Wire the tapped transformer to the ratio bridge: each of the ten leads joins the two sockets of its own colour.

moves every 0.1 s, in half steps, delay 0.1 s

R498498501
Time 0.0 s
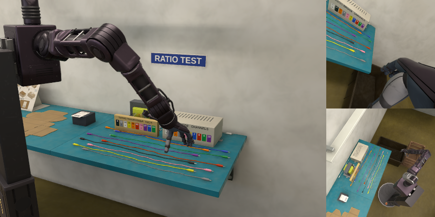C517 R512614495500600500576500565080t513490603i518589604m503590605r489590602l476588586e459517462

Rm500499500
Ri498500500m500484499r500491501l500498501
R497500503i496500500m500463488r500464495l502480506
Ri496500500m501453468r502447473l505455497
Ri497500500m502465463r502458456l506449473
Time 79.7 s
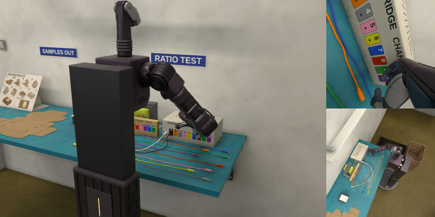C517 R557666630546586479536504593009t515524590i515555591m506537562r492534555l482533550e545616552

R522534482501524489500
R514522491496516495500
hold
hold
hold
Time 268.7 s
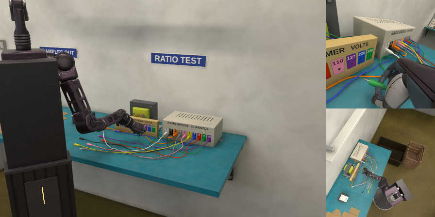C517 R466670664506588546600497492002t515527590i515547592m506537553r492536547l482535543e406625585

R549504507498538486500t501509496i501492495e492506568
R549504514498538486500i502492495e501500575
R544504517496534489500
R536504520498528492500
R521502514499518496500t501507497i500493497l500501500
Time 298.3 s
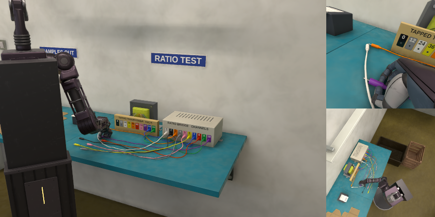C517 R404682676461590520546500589001t515528589i517547591m506537558r492534553l482533547e408624582

R500498500m500500497r500500498l500500498
R509496495t501508497r500500498l501501498
R522492489498500501500t501507497i500493497m500500497r500500498
R529486484495500504500t501504498i500495498r500500498l500501498
R530478484493500504500i500496499m500501498r500501498
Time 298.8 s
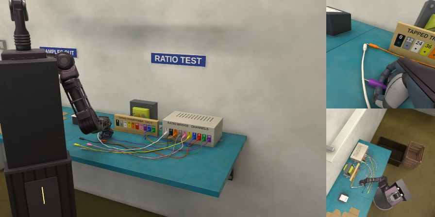C517 R407681674460590518546502589001t515528590i516547592m506537554r492534550l483534544e412622581

R527466487491500505500t500504499i500496498
R523456488490502503500m500501500
R526460489492512502500
R535472491497522503500r499501500
R543484490499532503500
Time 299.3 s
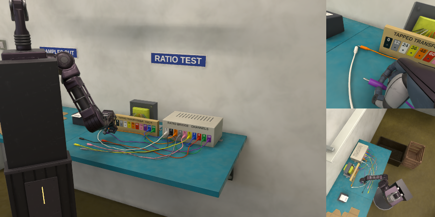C517 R413673672458590515550509586003t514527590i515547592m506538554r492534548l482534543e417619579

R549492490501538502500
R549496490502540499500e467512490
R549498490501542497500e476508491
R549496490503542497500e483504493
R549496490505542496500e484504497
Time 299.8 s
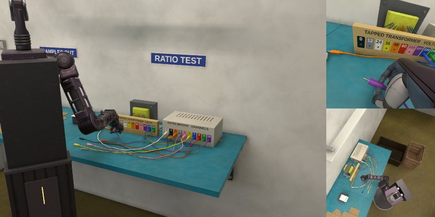C517 R427671670466589530577508564003t514527590i515547592m506538554r491535548l482534543e411621575

R548498491504540494500e483506499
R546498492504540494500e482508504
R548498491504540492500e481510506
R546498492504540492500e480510511
R546496493503540491500e482510514
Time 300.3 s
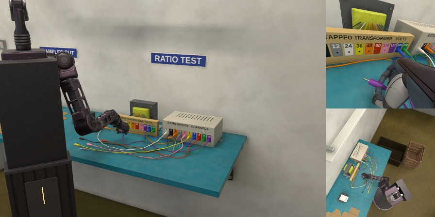C517 R440671668482589542594502535003t514527591i515547592m506538554r491535548l482534543e406623576

R544498494503540491500e485510518
R545498496503538489500e487510523
R544500498502538487500e488510529
R541500503501538485500e493508536
R540500506501540485500e497508543
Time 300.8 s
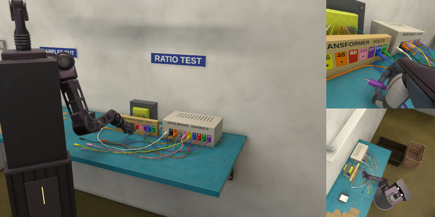C517 R452670667505588547600493503003t514527591i515547592m506538554r491535548l482534543e404625582

R539502510499538485500e502506552
R538502515499538485500e506504559
R538504519499538485500e503504568
R537504522498538486500
R535504522496536489500
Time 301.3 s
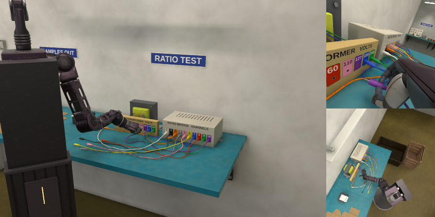C517 R462671671529586541594481472003t514527591i515547592m506538554r491535548l482534543e404627596

R531502524498532492500t500506497i501494497r500501499e489496581
R518502515499520496500t500505498i501495498
R506500506
hold
hold
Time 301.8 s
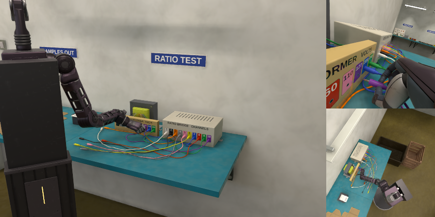C517 R467672674538586535588478459002t514527590i515547592m506538554r491536548l482534543e402626607

hold
hold
R502498508500504500500
R507498515500506500500
R509498516
R506498513
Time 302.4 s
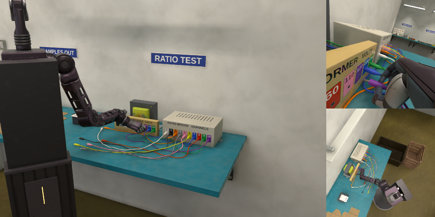C517 R468672675539586534587478457002t514527590i516547592m506538554r491536548l482534543e402625609

R502498508
R500498506
R502498506
R502498508
hold
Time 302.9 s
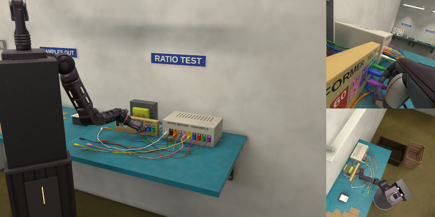C517 R469672677539586534587478456002t514527590i516547592m506538554r491536548l482534543e403624613

hold
hold
R498500501i501494496r500500501
R499500503t501510496i502490494m500500501l500500501
R499500504t502513494i503488492r500499500
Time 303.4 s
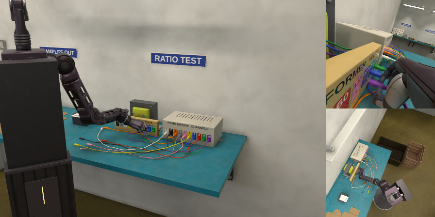C517 R469672678539586534587478456002t514527590i515547592m506538554r491536548l482534543e404624613

R500498506m500500499r500500499l500501500
R500498506t502515492i503486491l500501499
R501498508t503517490i504484488r500501499
R502498512t503519488i504482486
R502498512t504521486i505480484
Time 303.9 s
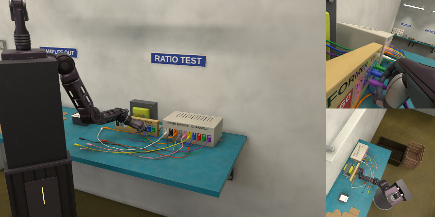C517 R470672679539586533587478456001t514529590i515547592m506538553r491536548l482535543e404624615

R502498512t504523484i505478481
R502498514t505524483i506477480r500500499
R506498517
R507498517
R506498517
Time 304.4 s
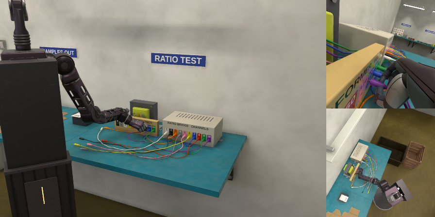C517 R471672680539586533587478456000t513529590i515547592m506538553r492536547l482535543e405623617

R504498518
R502498520
R503498522
hold
R504496518
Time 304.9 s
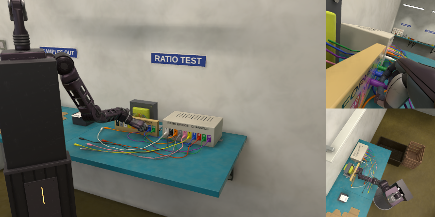C517 R471672681539586533587477456000t511530589i515547592m506538553r492536547l482535543e405622619

R506496517
R507498515
R504498513
R501498510
hold
hold
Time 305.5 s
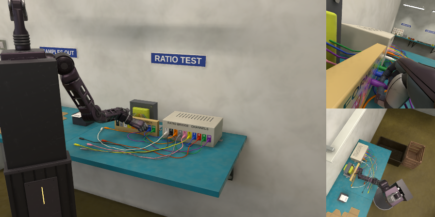C517 R471672681539586533587477456000t511530589i515548592m506538553r492536547l482535543e405622618

hold
Rt504513493i503486492
Rt499500500i500499500
Rt500498500i500502500
Rt501496500i500504500
R499500503t502494501i499507499m500499502r500500501l500500501
Rt503495500i499507499m500500505r500497503l501498504
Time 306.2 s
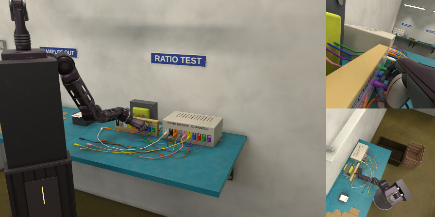C517 R471672683539586534587478456005t511526589i515551592m506538553r492536547l482535543e405622619

Rt503498501m500500505r500499504l500499503
Rt502501500i499503500m500500505r500498504l500498504
R497492497i500500501m500499504r500500505l500499503
R494478494i500498500m500499504
R486460483500496500500i500498500r500500502
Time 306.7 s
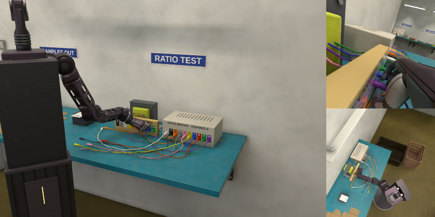C517 R471671683539586534587478457010t514524590i514557591m506537560r492534552l482533548e405622618

R473446475499490503500r500500501l501500501
R460446467495480504500r500500501
R448460464492472507500
R442474464490464508500l500500501
R439482467492462509500
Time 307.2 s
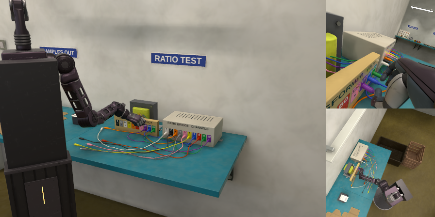C517 R462660676531588535593480470009t514524590i514555591m506536562r492534555l482533550e401627601

R437486468494462506500
R436490466494462506500
R436492466496460506500
R438496465498460507500
R439498467498460507500e520478420
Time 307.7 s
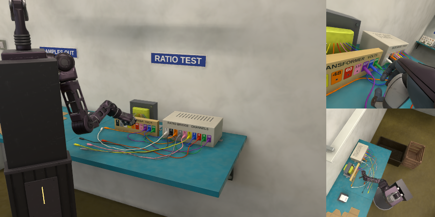C517 R447658668514592538599484503009t514524590i514555591m506536562r492534555l482533550e401626582

R439498467497460505500e546466420
R440500469497460505500e568454425
R439502467498460507500e577444433
R439500467498460507500e579438445
R437500468497460505500e567442453
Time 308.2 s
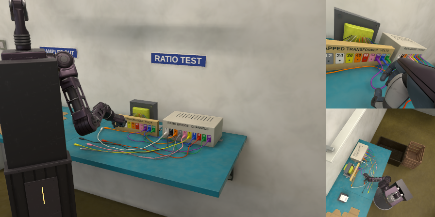C517 R432658660497592538593489535009t514524590i514555591m506536562r492534555l482533550e415615565

R437500468496460506500
R438500470496460506500e524464463
R438504470496460506500
R438510470497460505500
R438520470498460507500
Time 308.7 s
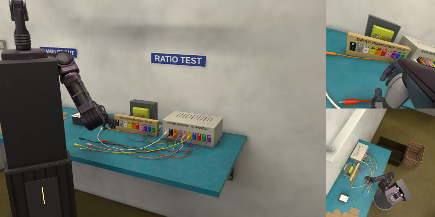C517 R417658651481593531576494564009t514524590i514555591m506536562r492534555l482533550e422606556

R440530469499462509500
R442544470499462509500
R445554472501464510500
R452554476501470510500
R463544483501476508500
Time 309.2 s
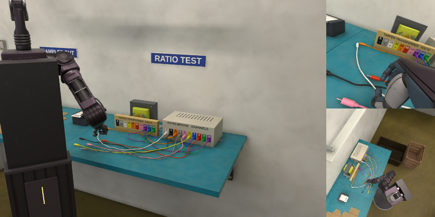C517 R403668644466591523553499585009t514524590i514555591m506536562r492534555l482533550e425602555

R476528491500484506500
hold
R496504499
hold
hold
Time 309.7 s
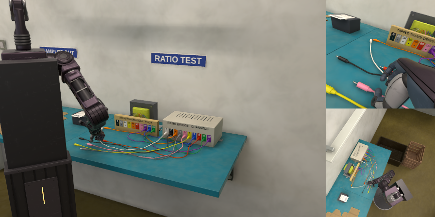C517 R399673642461590520545500589009t514524590i514555591m506536562r492534555l482533550e426602556

R489506506
R481514512
R472524517
R469530521e475532519
R475532514e478528516
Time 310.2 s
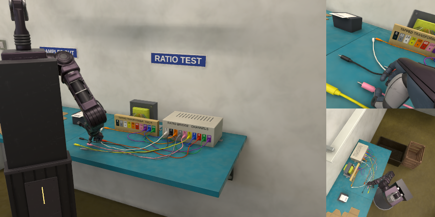C517 R395676644461590520545500589009t514524590i514555591m506536562r492534555l482533550e423606557

R486530509e483520512
R494526502e487512506
R498522501e489510506
R498514501e495506504
R498506501e499502503
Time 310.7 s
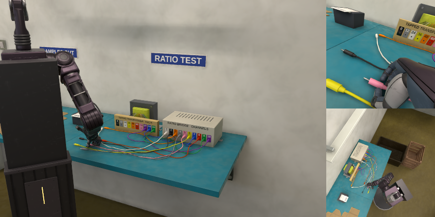C517 R393682645461590520545500589009t514524590i515555591m506536562r492534555l482533550e419610560

Rt500500501e499502503
hold
Ri500500501
Rt500504501i500496501
hold
Ri500495500
Ri501495500
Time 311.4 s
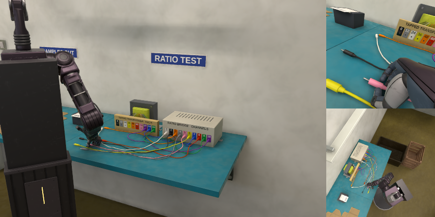C517 R393682645461590520545500589006t515526590i515553592m506536562r492534555l482533550e419610560

Rt500503500i501495500
Rt500498500i501495500
Rt500499500i500499500
Rt500503499i500496498m500500499r500500499l500500499
Rt500508497i501494496m500500497r500500497l501500498
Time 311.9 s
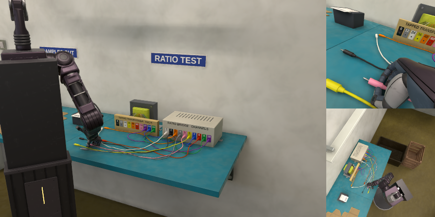C517 R393682645461590520545500589004t515525590i516548591m506536562r492534555l482533550e419611560

Rt500510497i501492496
Rt500509497m500500497l501500498
R499502503m500500497r500500498l501500498
R499500503t500509497i501492497r500500498
R499498503m500500497r500500498l500500498
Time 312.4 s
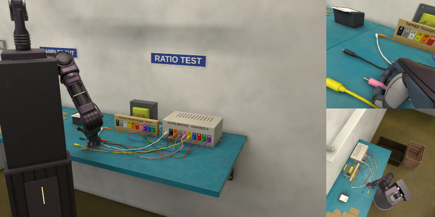C517 R393682645461590519545500589002t515527589i516546590m506536558r492534552l483533547e419611560

R500492500500502500500r500500498l500500498
R502482499498506501500
R508470498496512501500t501506498i501495497m500500498r500500498l500500498
R520462496493520504500t501504499i501497498l500501499e513484487
R531462498490528508500m500501499r500501499
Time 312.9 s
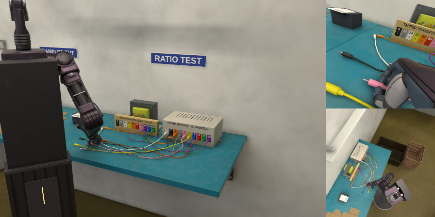C517 R394679645461590520548502587001t514527590i515547592m506536555r492534549l482533545e419610559

R541470503489534510500
R550480511489536510500t500504498l500501500
R557488515490538509500
R561492520494538508500
R564494521496538506500
